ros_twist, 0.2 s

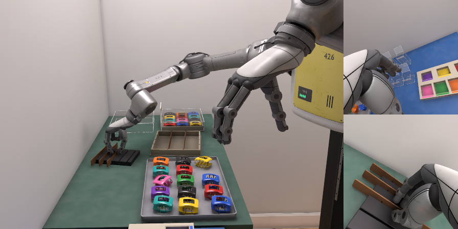R 670 -466 33, 7 -4 -100, 85 -53 8, 12, tips 16 37 134, 26 65 135, 7 65 135, -11 43 71. L 567 318 365, 0 0 -100, -100 0 0, 104, tips 9 10 133, 25 -112 135, 7 -113 135, -11 -113 131. Base. Camera 887 803 566, -32 -90 -29, -94 34 -2

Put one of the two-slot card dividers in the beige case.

right_twist: {linear: {x: 0.000, y: 0.000, z: 0.000}, angular: {x: 0.00, y: 0.00, z: 0.00}}
right_gripper: {position: 0.005}
right_thumb: {thumb_x: 0.004, thumb_y: 0.021, thumb_z: 0.000}
right_index: {index_x: 0.000, index_y: -0.020, index_z: 0.000}
right_middle: {middle_x: -0.003, middle_y: -0.020, middle_z: -0.001}
right_ring: {ring_x: 0.000, ring_y: 0.000, ring_z: 0.000}
left_twist: {linear: {x: 0.000, y: 0.000, z: 0.000}, angular: {x: 0.00, y: 0.00, z: 0.00}}
left_gripper: {position: 0.104}
left_thumb: {thumb_x: 0.000, thumb_y: 0.000, thumb_z: 0.000}
left_index: {index_x: 0.000, index_y: 0.000, index_z: 0.000}
left_middle: {middle_x: 0.000, middle_y: 0.000, middle_z: 0.000}
left_ring: {ring_x: 0.000, ring_y: 0.000, ring_z: 0.000}
cmd_vel: {linear: {x: 0.000, y: 0.000}, angular: {z: 0.00}}
